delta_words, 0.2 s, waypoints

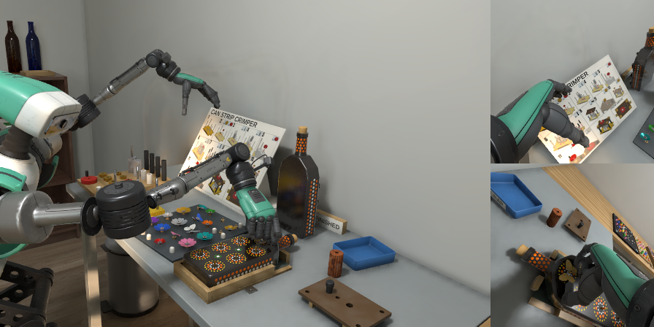R 62 498 953, 0 100 0, 62 1 -79, 25, tips 16 18 106, 16 73 107, 6 43 71, -10 41 63, -21 39 57. L -139 259 1438, 28 93 -23, -92 19 -34, 96, tips 15 12 123, 21 -106 124, 4 -106 125, -13 -107 122, -28 -104 102. Base. Camera 555, 1 30 95, 100 -4 0

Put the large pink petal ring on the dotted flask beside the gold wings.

R right 0 open 1t500500500i500501500m500500503r500500502l500500502 L right 0 B500500500
